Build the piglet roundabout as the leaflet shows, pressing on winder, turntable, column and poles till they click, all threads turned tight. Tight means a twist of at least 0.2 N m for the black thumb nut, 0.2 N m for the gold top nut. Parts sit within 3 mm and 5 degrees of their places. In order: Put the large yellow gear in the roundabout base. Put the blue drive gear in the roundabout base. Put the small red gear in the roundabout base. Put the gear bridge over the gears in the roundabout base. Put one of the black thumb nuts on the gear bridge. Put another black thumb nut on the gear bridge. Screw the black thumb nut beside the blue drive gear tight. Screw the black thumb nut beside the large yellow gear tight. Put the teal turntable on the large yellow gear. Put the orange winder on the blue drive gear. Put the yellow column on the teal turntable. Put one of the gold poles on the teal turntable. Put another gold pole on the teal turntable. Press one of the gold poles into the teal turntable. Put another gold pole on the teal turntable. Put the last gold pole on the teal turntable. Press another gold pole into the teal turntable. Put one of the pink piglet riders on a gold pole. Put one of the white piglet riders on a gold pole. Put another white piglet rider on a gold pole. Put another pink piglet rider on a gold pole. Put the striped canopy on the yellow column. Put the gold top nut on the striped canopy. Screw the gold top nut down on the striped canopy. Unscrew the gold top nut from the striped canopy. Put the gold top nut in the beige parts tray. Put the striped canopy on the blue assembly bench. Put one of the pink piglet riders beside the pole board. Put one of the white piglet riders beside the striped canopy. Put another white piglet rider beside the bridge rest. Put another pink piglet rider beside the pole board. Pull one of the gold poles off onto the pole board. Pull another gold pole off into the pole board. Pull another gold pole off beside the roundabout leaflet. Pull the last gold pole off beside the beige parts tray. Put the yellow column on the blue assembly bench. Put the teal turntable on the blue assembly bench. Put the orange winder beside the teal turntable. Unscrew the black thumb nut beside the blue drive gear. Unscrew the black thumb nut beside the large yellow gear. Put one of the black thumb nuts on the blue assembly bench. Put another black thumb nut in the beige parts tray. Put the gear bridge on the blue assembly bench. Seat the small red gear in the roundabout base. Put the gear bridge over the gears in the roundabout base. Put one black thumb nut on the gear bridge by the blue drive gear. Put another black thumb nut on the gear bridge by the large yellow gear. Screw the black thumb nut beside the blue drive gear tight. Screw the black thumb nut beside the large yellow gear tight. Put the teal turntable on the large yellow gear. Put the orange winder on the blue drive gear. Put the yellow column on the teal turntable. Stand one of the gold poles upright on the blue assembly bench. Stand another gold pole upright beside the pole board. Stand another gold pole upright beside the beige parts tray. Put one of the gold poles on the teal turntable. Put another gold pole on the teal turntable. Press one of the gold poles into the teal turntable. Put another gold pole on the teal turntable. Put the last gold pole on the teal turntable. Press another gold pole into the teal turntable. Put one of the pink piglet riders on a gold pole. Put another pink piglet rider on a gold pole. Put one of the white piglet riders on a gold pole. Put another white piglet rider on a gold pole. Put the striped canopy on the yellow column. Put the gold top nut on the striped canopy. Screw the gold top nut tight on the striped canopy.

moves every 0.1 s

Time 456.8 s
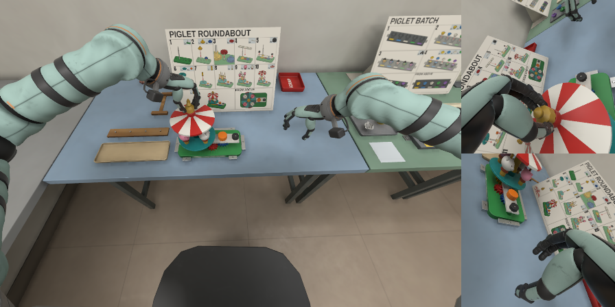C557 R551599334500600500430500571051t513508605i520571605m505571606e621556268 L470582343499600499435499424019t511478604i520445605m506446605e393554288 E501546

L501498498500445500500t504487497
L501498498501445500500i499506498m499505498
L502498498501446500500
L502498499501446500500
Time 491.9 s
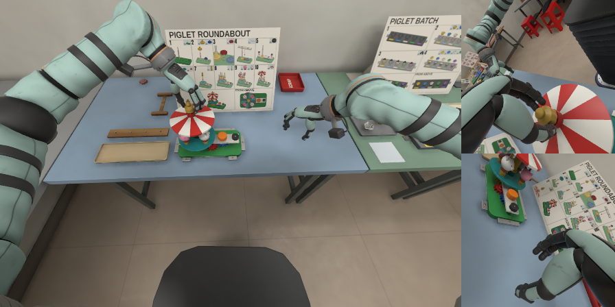C557 R550599334500600500430500571051t513508605i520571605m505571606e621556268 L470582343500600500408500540030t512482604i520439605m505439605e407552298 E501546

hold
hold
L499499499t500495500i500504500m500505500
hold
Li500504500m500505500
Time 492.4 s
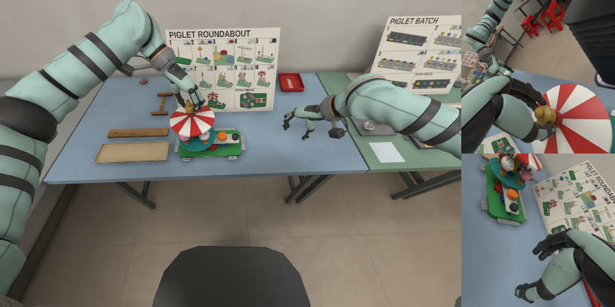C557 R550599334500600500430500571051t513508605i520571605m505571606e621556268 L470582343500600500408500540025t512480604i520442605m505442605e407552298 E501546

L499499498501496501500t501501500i500504500m500504500
L500499498501479501500t501497500i499500500m500501500
L500499499500460500500t501493499i499501500m500502499
L499498499500451499500t502487497i499503499m500503498
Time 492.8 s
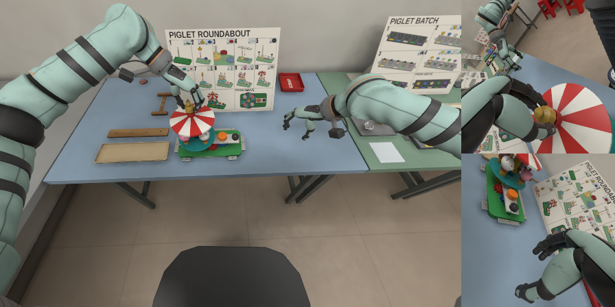C557 R550599334500600500430500571051t513508605i520571605m505571606e621556268 L470582343498600500400498509023t512480605i520443605m505445605e401552294 E501546

L499497498501449499500t502486496i499505499m500504498
L500498498501449499500t503486496i500506498m500506498
L501498498500449499500i500507498
L501498498500450499500
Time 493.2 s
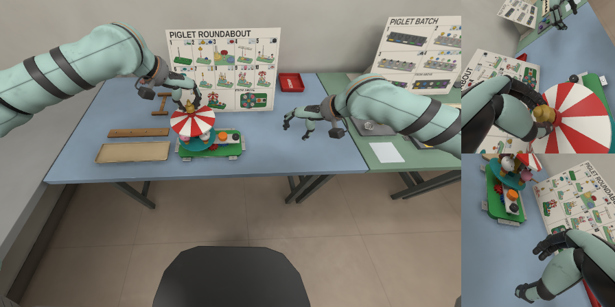C557 R551599334500600500430500571051t513508605i520571605m505571606e622556268 L470582343499600499423498437019t511477604i520444605m506446604e392546288 E501546

L502497498501450500500i499506499
L502497498501449500500t505487497
L502497499501452500500
L502497499501470500500
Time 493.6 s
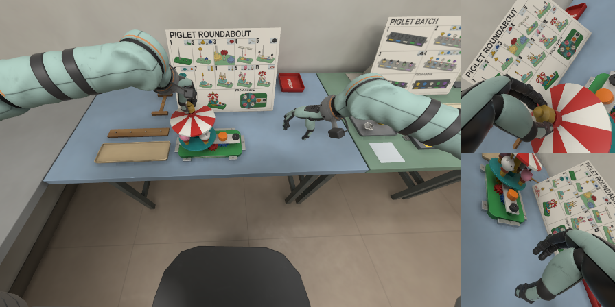C557 R551599334500600500430501571051t513508605i520571605m505571606e621556268 L470582343500600499486499401019t510477604i520445605m506446605e397538291 E501546

hold
hold
hold
hold
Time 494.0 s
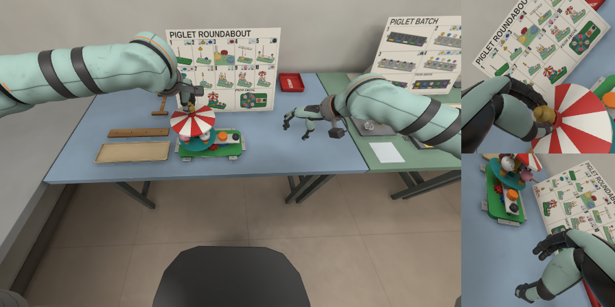C557 R551599334500600500430500571051t513508605i520571605m505571606e621556268 L470582343500600499495499400019t510477604i520445605m506446605e398537292 E501546

Lt506488497
L502497499i499505498m499505498
L502496499
L502495499t506489497
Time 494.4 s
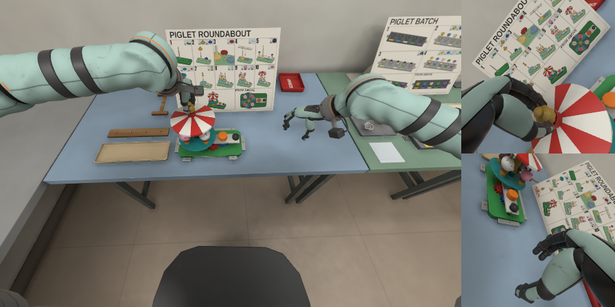C557 R551599334500600500430501571051t513508605i520571605m505571606e621556268 L470582343500600499495499400019t511477604i520445605m505446605e398537292 E501546

Li499505499m500504499
L502494499
hold
hold
hold
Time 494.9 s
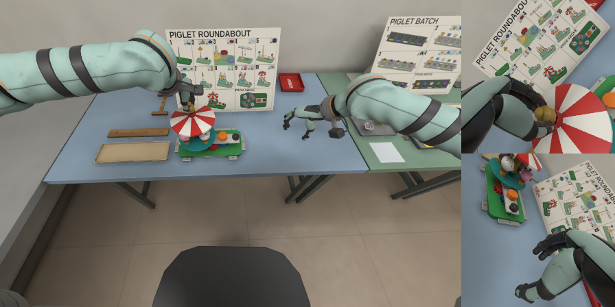C557 R551599334500600500430500571051t513508605i520571605m505571606e621556268 L470582343500600499495499400020t513478604i519444605m505446605e398537292 E501546

L502498499500503500500t502494499i500503499m500502499
L502499499500508500500t499500500i500501500m500501500
L502499499500524500500t500501500i500499500m500499500
L502499499500541500500t500502500i500498500m500498500
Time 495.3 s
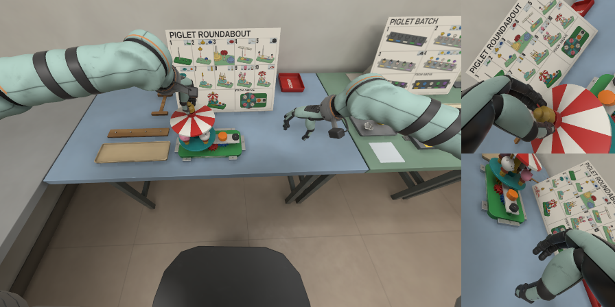C557 R551599334500600500430500571051t513508605i520571605m505571606e621556268 L470582343499600499477499403022t512479605i519444605m505445605e396539290 E501546

L500499499500548499500t501502500i500497500m500498500
L499499499500549499500t500502500i500496500m500498500
L499499500500549499500t500503500i500498500m500497500e502520502
L499499500500549500500i500499500m500496500
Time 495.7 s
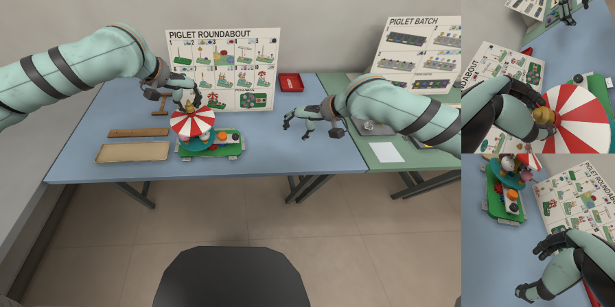C557 R551599334500600500430500571051t513508605i520571605m505571606e621556268 L470582343499600499417499444028t513481605i519440605m505442605e392546288 E501546

L499499500500549500500t500501500i500499500
L500498499500549499500
L501498498500550499500m501499500
L500498498500546500500
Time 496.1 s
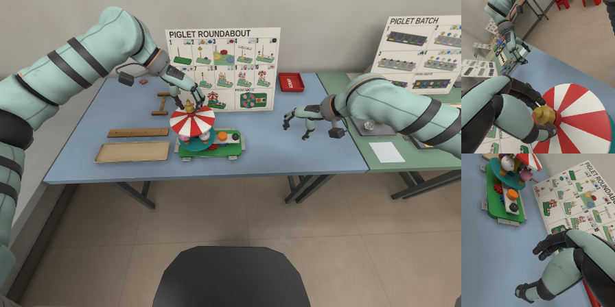C557 R551599334500600500430500571051t513508605i520571605m505571606e621556268 L470582343500600500401500515031t513483605i519439605m505439605e401551294 E501546

L500498499500529501500
Li501500500
hold
hold
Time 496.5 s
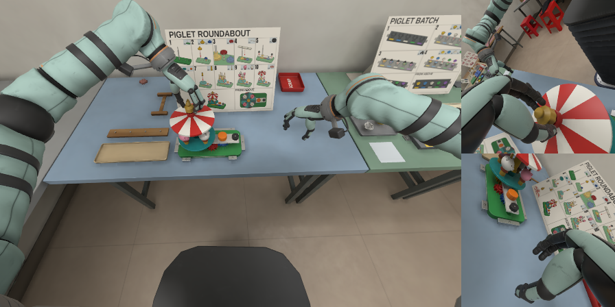C557 R550599334500600500430500571051t513508605i520571605m505571606e621556268 L470582343500600500408500540031t513483605i520439605m506439605e407551297 E501546

hold
Lt500497500i500503500m500503500
L500498499t500494500i500505500m500506500
L500498499501500499500
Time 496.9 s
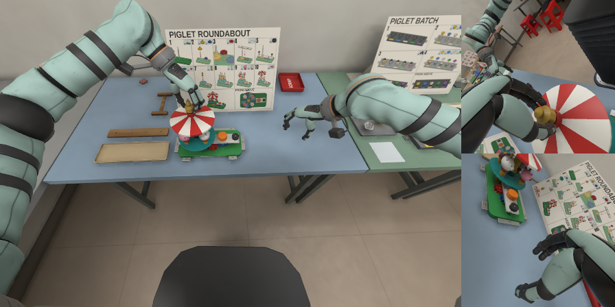C557 R551599334500600500430500571051t513508605i520571605m505571606e621556268 L470582343499600500408499540024t513480605i520443605m506443606e407550297 E501546

L499499498501496499500t500499500i499500500m500501500
L499499498500477500500t500495499i499501500m500501499
L500499499500457501500t501491497i499503499m500502498
L499498499500448500500t501492498i500503499
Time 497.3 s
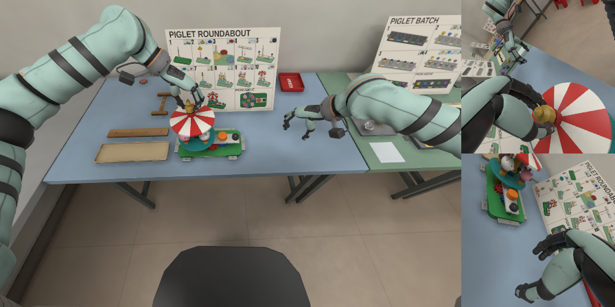C557 R551599334500600500430500571051t513508605i520571605m505571606e621556268 L470582343498600500400498496021t511478604i520444605m506444604e400551293 E501546

L500498498501446499500t502491498i500503499
L501498498501445499500t503491498i500504499m499503499
L501497498501445499500t503490497i499505499
L502497498500446499500t504488497m500504499
